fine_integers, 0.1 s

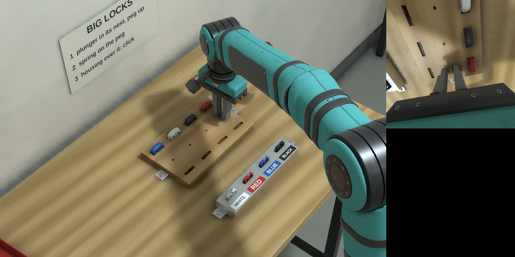R 770 -35 36, 0 0 -100, 92 40 0, 16. Camera -210 479 1141, 63 -28 -72, -43 -90 -3
76962,-3524,3570,-17178,-26303,0,1590

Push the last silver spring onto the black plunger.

77046,-3539,3549,-17183,-26312,-2,0
